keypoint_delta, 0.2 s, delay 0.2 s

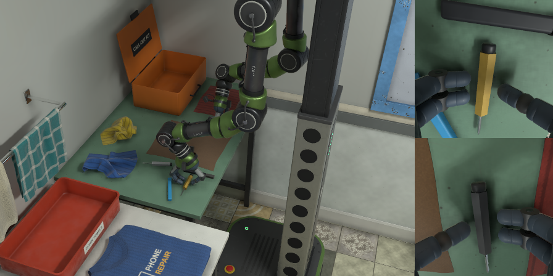R 69 1397 1944, 0 100 0, 34 0 94, 28, tips 0 -23 129, 12 22 130, -12 22 131. L -66 1396 1545, 0 100 0, 95 0 -30, 28, tips 0 23 129, 12 -22 131, -12 -22 131. Base. Camera 1401, 1 60 80, 100 -1 0

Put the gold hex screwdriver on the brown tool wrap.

R500502500501499503498499495t500502500i500497500m500498500 L500502500496500501504500498t500498500i500502500m500502500 B500500500
